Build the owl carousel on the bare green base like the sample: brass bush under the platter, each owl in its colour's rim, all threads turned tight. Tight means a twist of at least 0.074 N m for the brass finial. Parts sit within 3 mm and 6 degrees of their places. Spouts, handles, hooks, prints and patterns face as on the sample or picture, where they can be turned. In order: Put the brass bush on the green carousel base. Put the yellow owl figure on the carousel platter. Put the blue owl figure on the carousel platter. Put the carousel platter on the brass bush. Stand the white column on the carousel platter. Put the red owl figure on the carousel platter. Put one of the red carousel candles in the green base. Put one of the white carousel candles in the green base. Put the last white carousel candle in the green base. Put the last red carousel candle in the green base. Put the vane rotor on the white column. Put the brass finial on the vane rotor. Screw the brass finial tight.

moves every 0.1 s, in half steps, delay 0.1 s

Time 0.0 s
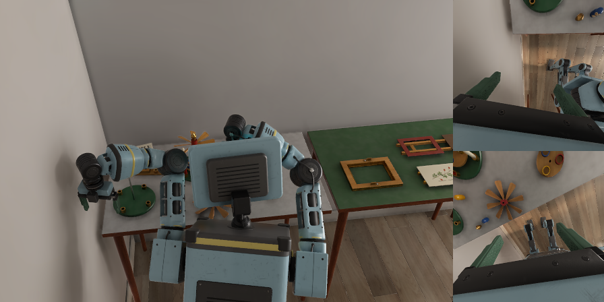C541 R500799566500600500599500488110e564780542 L378802519501600500599499488110e440775554

hold
R500494500 L500496498e491504507
R500482498e499482496 L500484498e475508516
R499468496e497468491 L498470498e467504519
R498456498502500500500e496458489 L498456498e468494513
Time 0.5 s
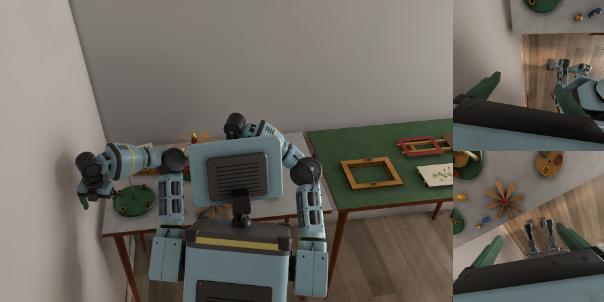C541 R500795566500600500599500487110e563776541 L378798519501600501599499488110e436776556

R500446500e492454487 L500448498e471484506
R500452500e492456489 L500452500e484474500
R500462500e495460491 L500460500e497466495
R500464500e497462493 L500464502e503462494
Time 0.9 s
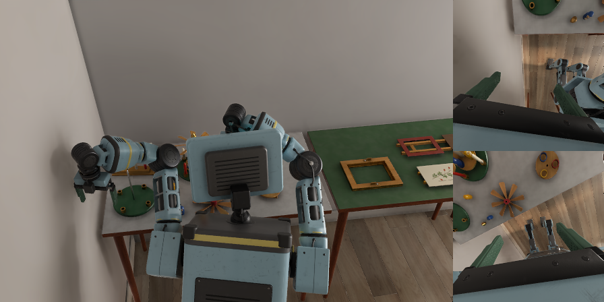C541 R500784566500600501599500487110e562766538 L378788518501600501599499488110e433771557

R500458500e495458491 L502460502e505458493
R500458500e495458491 L500458500e505458493
R500462502e495460493 L500460500e505460493
R500464502e495462493 L500462502e505460493
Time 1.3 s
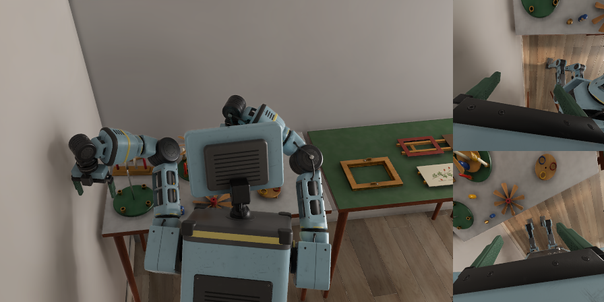C541 R500775566500600501599500487110e561757536 L378779518501600500599499488110e434762555

R502470502498500500500e499466496 L501468504e507466497
R502484502e502476500 L502482502e506476501
L500496502
hold
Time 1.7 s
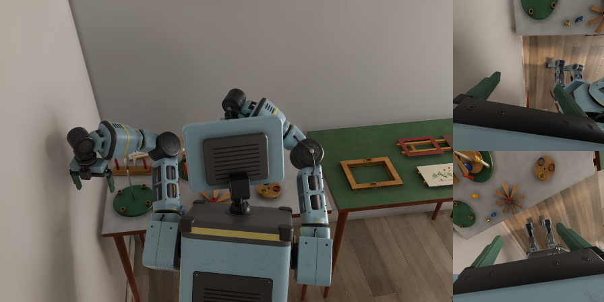C541 R500771566500600500599500487110e561752536 L378775519501600500599499488110e435757555

hold
hold
R500498500
B500499501
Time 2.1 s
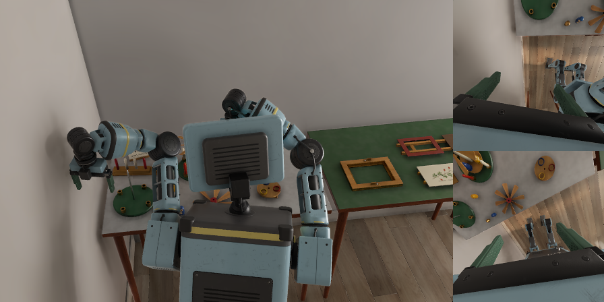C541 R500771566500600500599500487110e561752536 L378775519501600500599499488110e435757555

B501496503
B503492506
B505488509
B506484513
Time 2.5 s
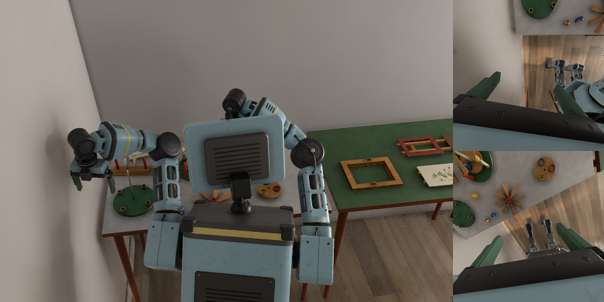C541 R501771567500600500599500489110e563752538 L380775518501600501599499490110e436757554

B508480516
B509477519
B510474521
B511471523
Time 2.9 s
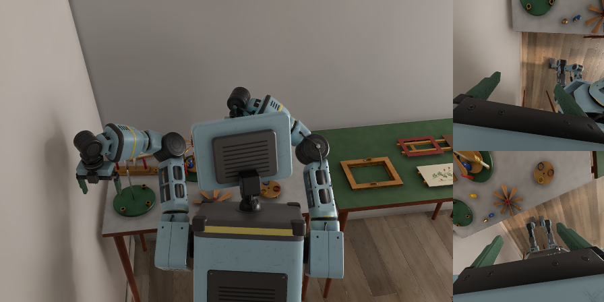C541 R505771570500600500600500495110e569752544 L387775514501600501600499495110e441757553

B513468525
B514466527
B514465529
B514464530
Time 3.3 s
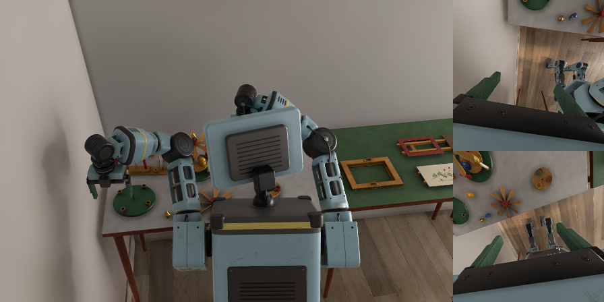C541 R512771574500600500600500503110e576752554 L398775509501600501600499504110e449757553

B515463530
B515462530
B515462530
B514463530
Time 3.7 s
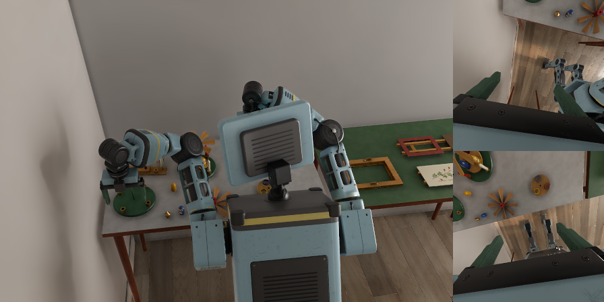C541 R518771579500600500599500512110e584752565 L411775504501600501599499513110e457757552

B514465529
B514466527
B513468526
B512470524
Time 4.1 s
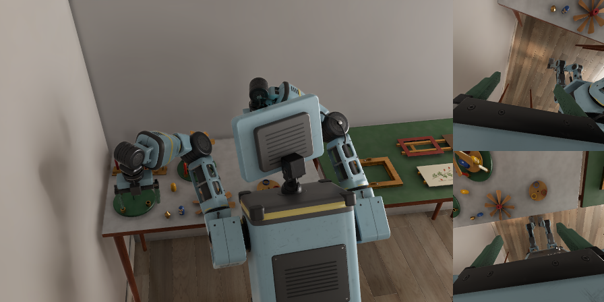C541 R522771584500600500598500519110e589752574 L421775501501600501598499520110e463757553

B511473522
B509476520
B508479517
B506482514
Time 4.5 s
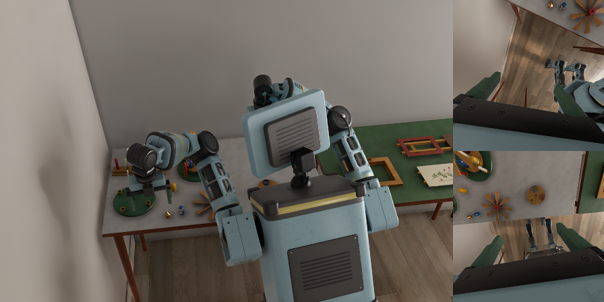C541 R527771589500600500596500526110e594752585 L432775499500600501596499527110e471757554

B505486511
B504491507
B502495504
hold
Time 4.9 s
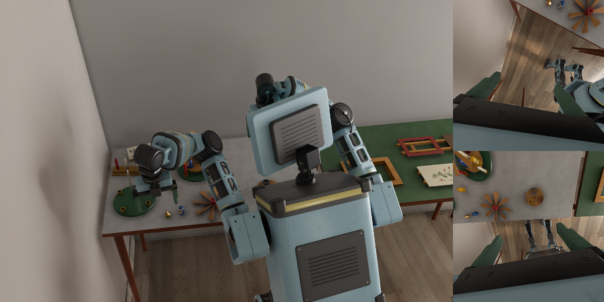C541 R528771591500600500596500529110e596752588 L435775498500600501596499529110e473757554

hold
hold
hold
hold
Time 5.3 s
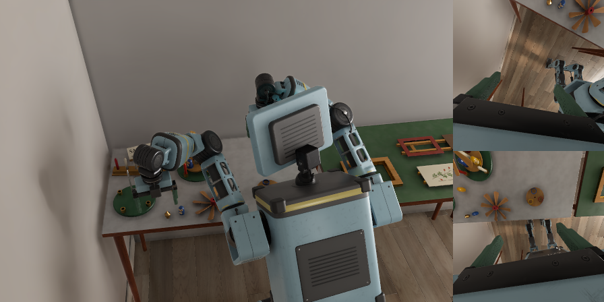C541 R528771591500600500596500529110e596752588 L435775498500600501596499529110e473757554

L497506512502500501460e517494504
L493514529504502500460e533488507
L487524553508506503460e553486513
L481536578514506504460e564488515
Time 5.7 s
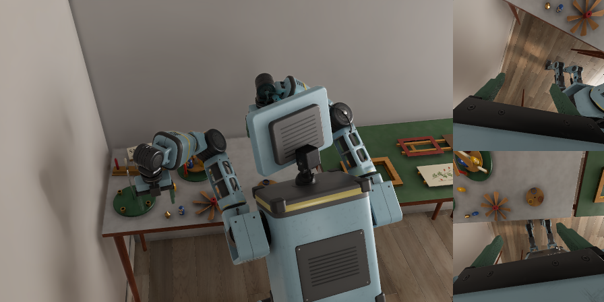C541 R528771591500600500596500529110e596752588 L434778504500600504596499527078e480755556

L477546602516508505460e554508523
L474550614518508505500e540526530
L472554618520508506500e540520523
L472554618520510506500e535520520
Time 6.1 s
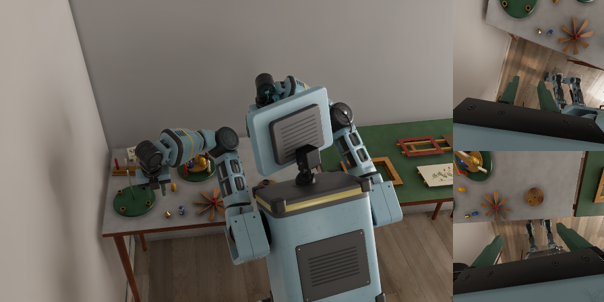C541 R528771591500600500596500529110e596752588 L428789528497599517598499522038e490758561

L474552619521510504500e521532523
L471552619521510504500e509538523
L471554619519508503500e510538521
L472554618519508503500e507536519
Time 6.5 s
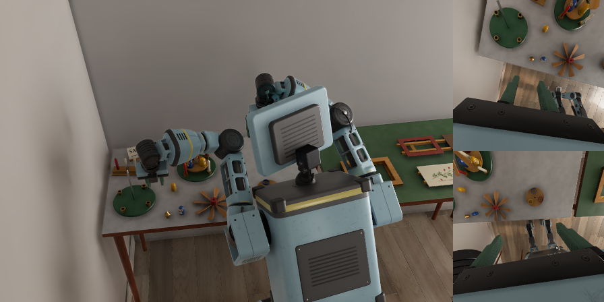C541 R528771591500600500596500529110e596752588 L422800554496595531599499515038e494765566

L472552618521510504500e504534517
L472552618521510504500e499530513
L472552618521510504500e492532512
L472552618521508501500
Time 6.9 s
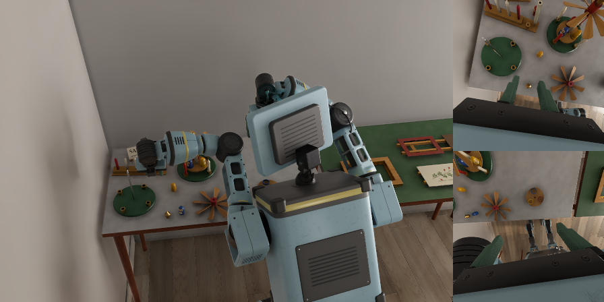C541 R528771591500600500596500529110e596752588 L417812579497589545600500507038e493773569

L472552618521508501500
L472552618522510502500
L473552616521510501500
L471550615521508501500
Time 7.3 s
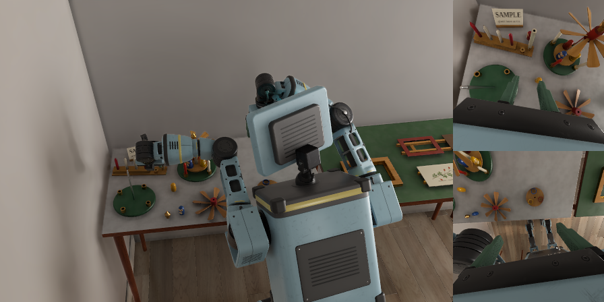C541 R528771591500600500596500529110e596752588 L411823605501582557600499500038e488780570

L470550616521508501500
L472552613521508501500
L475556598518506502500
L479556581516506501500
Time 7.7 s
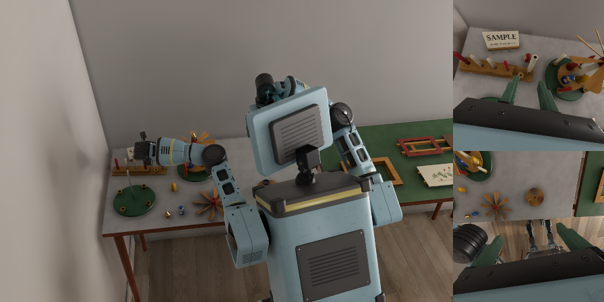C541 R528771591500600500596500529110e596752588 L406834629504573568600499495038e477790569

L484550554512504500500
L489542528506502502500
L495526511
L498514503
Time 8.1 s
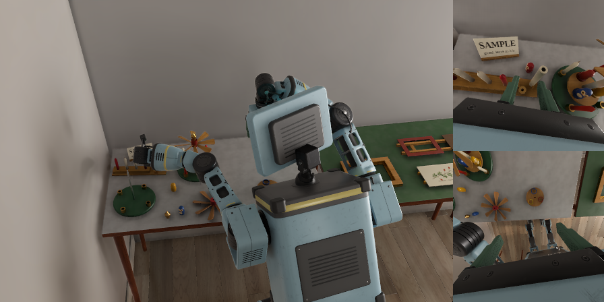C541 R528771591500600500596500529110e596752588 L404843637506570571600499492038e471796568

hold
hold
hold
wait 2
L497506498500500500494
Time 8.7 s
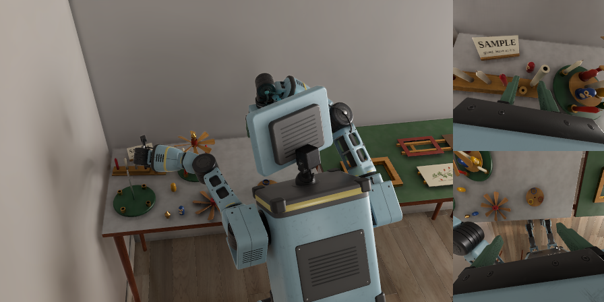C541 R528771591500600500596500529110e596752588 L404844637505570572600500492038e471797568

L495514497
L494528498
L496540500
L498548499
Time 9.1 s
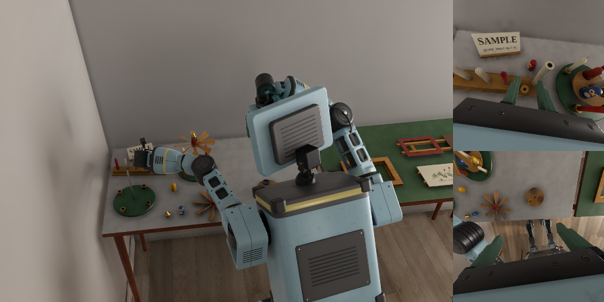C541 R528771591500600500596500529110e596752588 L403850637506570572600500492032e469800567

L500548500
L500548500
L500544500
L500530500
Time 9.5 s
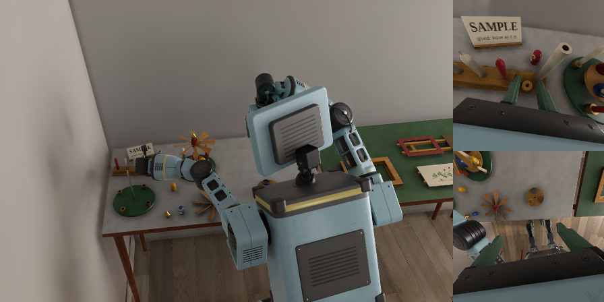C541 R528771591500600500596500529110e596752588 L403860637506570572600500492032e468806566

L500516500
hold
L500502500500500500488
hold
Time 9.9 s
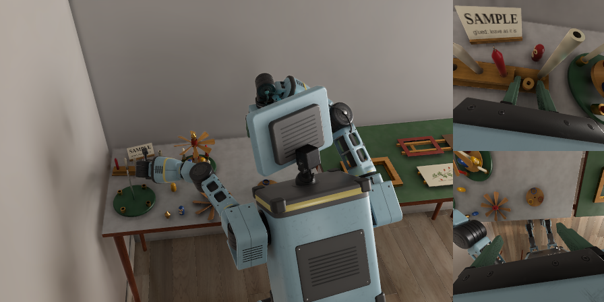C541 R528771591500600500596500529110e596752588 L403862637506570572600500492028e468807566

hold
hold
L500498500
L500486500
L501470498
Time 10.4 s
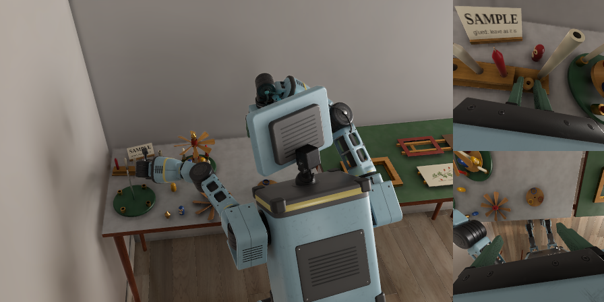C541 R528771591500600500596500529110e596752588 L403861637506570572600500492021e468806566

L499444494
L494420487500502500500
L487406468500506500500
L479406448500508500500
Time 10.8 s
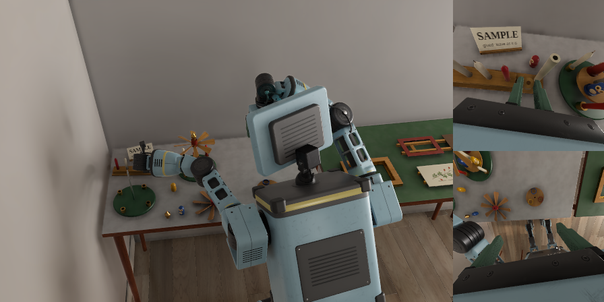C541 R528771591500600500596500529110e596752588 L401845634507569572600500490021e469797567

L470410428500510500500
L465416413500512500500
L462420407500514500500
L462422407500514500500
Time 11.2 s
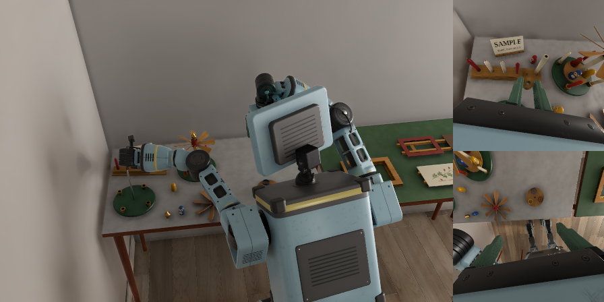C541 R528771591500600500596500529110e596752588 L394826616513569571598500482021e463786562

L462424407500514500500
L465428411500514500500
L469448423500512500500
L475472439500508500500
